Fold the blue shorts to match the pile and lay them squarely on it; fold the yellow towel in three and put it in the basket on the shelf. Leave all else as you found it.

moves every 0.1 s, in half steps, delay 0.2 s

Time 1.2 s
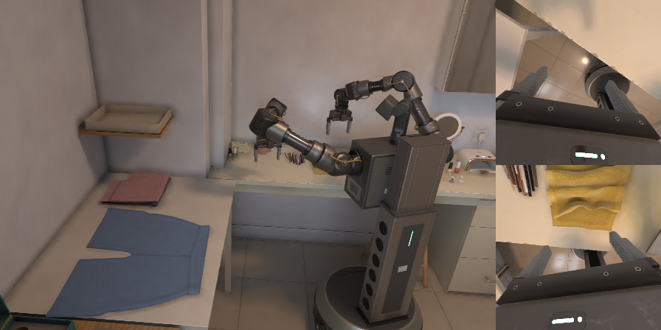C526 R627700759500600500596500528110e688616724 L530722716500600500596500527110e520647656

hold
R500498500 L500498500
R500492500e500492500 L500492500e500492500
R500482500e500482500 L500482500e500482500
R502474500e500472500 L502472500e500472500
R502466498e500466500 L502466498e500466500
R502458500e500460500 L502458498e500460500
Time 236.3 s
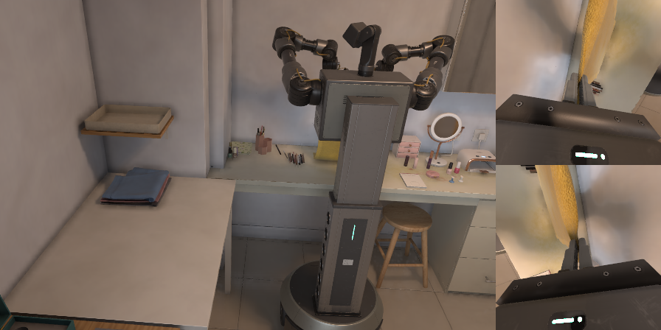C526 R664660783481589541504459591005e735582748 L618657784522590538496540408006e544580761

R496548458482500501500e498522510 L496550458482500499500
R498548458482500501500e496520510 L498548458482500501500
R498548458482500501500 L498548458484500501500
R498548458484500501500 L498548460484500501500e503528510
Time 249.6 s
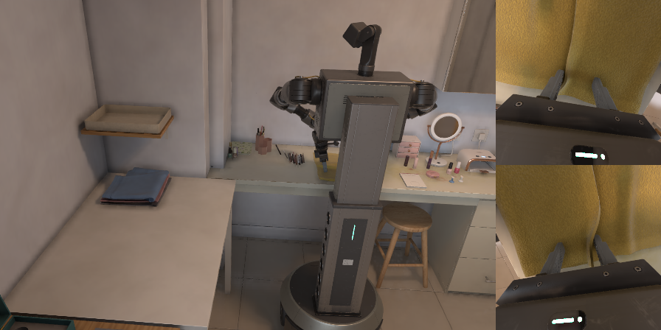C526 R662755751476596511504489599055e732652750 L616755758525597509497510401055e547654761

hold
hold
hold
hold
R500496500500500500492 L500496500500500500492
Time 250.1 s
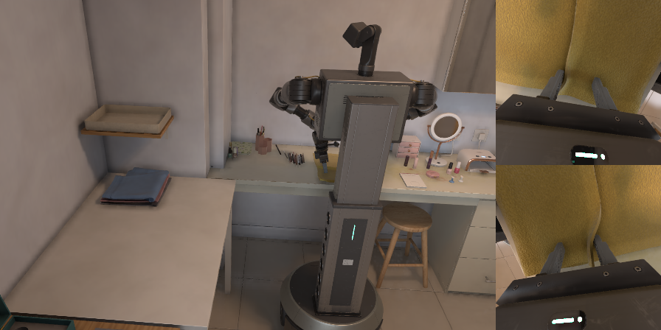C526 R662755750476596511504490599055e732653750 L616755756525597509496510401055e547654761

R500492500498500500500 L500492502
R500490502 L500490502
R498492506498500500500 L500490504498500500500
R500494508498500500500 L500494506
R499498514498500500500 L501498512498500500500
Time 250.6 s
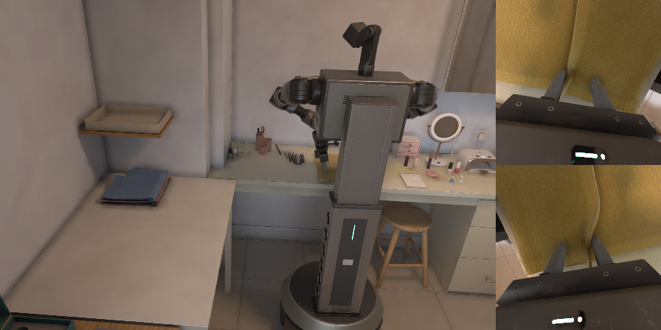C526 R662753750476597510504491599047e732651751 L616753756525597508496509401047e546653761

R501500522498500500500 L501500518498500500500
R500500532498500500500 L503500526498500500500
R502500544498500500500 L502500534498500500500
R504500550498500500500 L502500540498500500500
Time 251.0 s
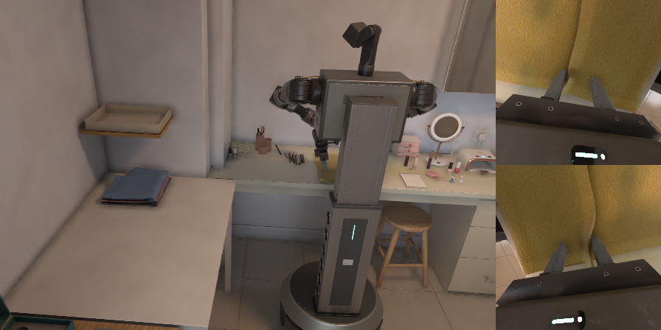C526 R662753753476597509504492600047e731650751 L616753759525597507496508400047e547652762

R505500556e487484513 L502500546498500500500e512488507
R503500560498500500500 L504500548498500500500e516488507
R503500562 L503500552498500500500e516490507
R505500560498500500500 L501500552498500500500e516492505
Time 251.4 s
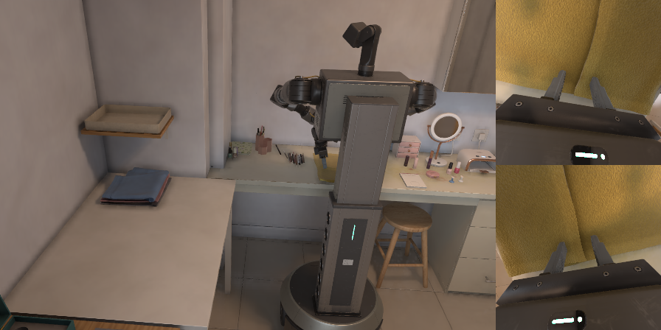C526 R663753764476597507504494600047e728647754 L617753768525597505496506400047e549650763

R503498558496500500500 L499498554496500500500
R503494558496500502500 L499496554496500500500
R503494556494500502500 L495496556496500500500
R503494556 L495494558496500500500
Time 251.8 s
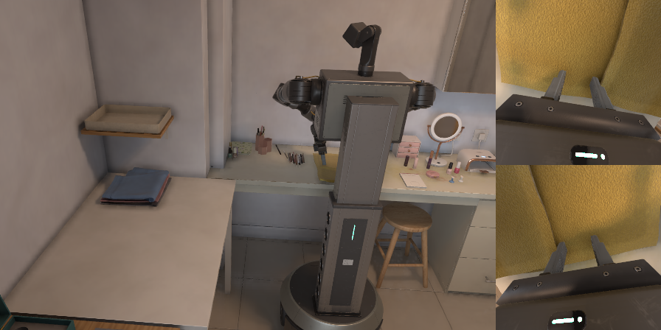C526 R663753776476597505504496600047e724645756 L617753779525597503496504400047e552648764

R503496554496500500500 L495494558494500500500
R503496554496500500500 L497496556
R503498554496500500500 L502500550496500502500
R501500552496500500500 L502502546496500502500
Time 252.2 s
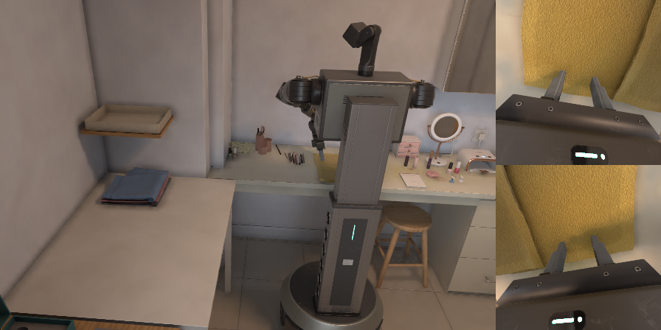C526 R664752788475597501504500600047e719645759 L616752791525597499496500400047e557647764

R504504550496500500500 L504504544496500500500
R504506548496500500500 L502504542496500500500
R502506546 L502506538
R502506542498500498500 L502508536498500502500
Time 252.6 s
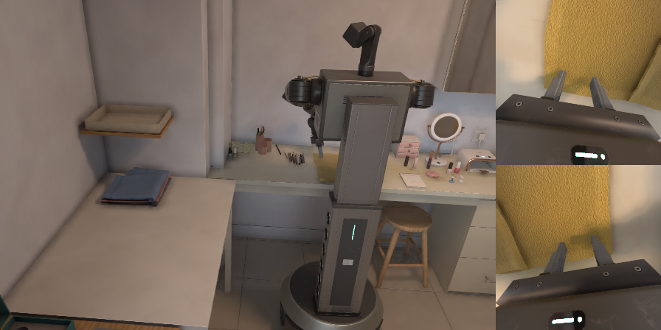C526 R665752798475597498504503600047e710646761 L617752800525597496496497400047e568649763

R504508540498500498500 L500510532498500502500e571522479
R502506536498500500500 L503506530498500500500e571528474
R501504524 L501502520e547522478
Le521512489
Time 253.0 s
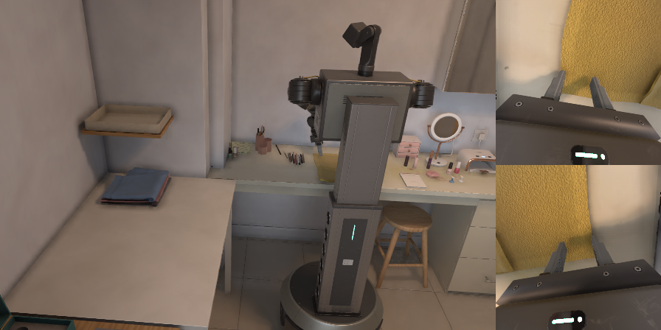C526 R665754807476597496504505600047e699649762 L617754807524597494496495400047e581653759

hold
hold
hold
R500502498 L498502502500500498500
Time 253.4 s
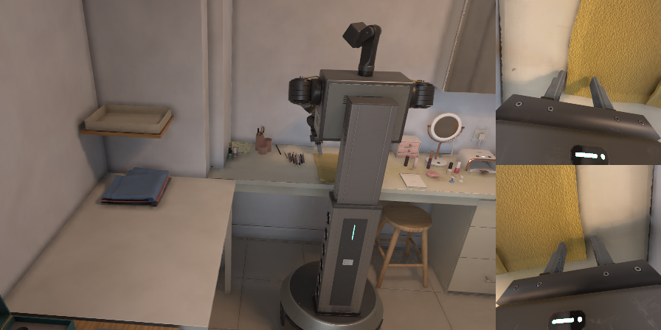C526 R665754809475597496504505600047e697649762 L617754809525597494496495400047e584655758

R500504496 L498504502500498496500
R500506494 L496508504500498494500
R500506494 L498508504500500492500
R500508494 L498506504498500492500
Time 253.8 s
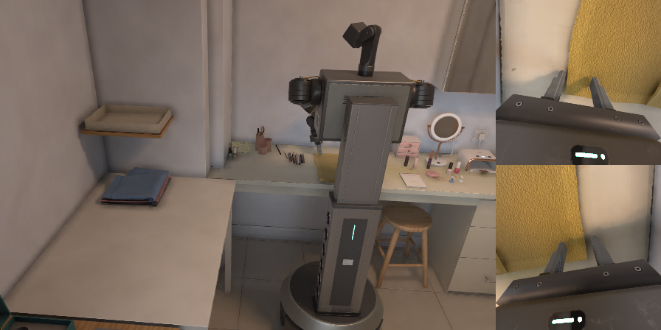C526 R665754809475597496504505600047e697650761 L617754809526596494497495400047e583656758

R500506496 L498504504500500494500
hold
R500500498
hold
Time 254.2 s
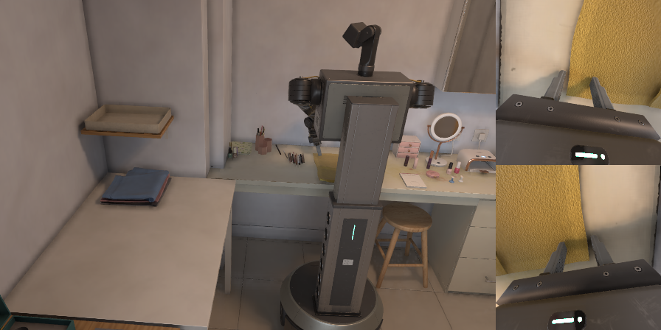C526 R665756808475597496504505600047e698651761 L617756810531595494496495400047e582658757

hold
hold
R500500500 L500502500
R498504500 L500504500
